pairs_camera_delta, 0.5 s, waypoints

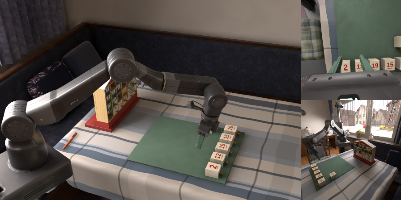R 206 166 1626, -17 79 59, 38 -50 78, 55. Base. Camera 1134, -5 -85 -52

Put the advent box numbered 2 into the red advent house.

position x=+44 y=+68 z=-20 rotation rx=-1.2 ry=+1.1 rz=-2.6 | base forward=+0 left=+0 turn_left=+0.0
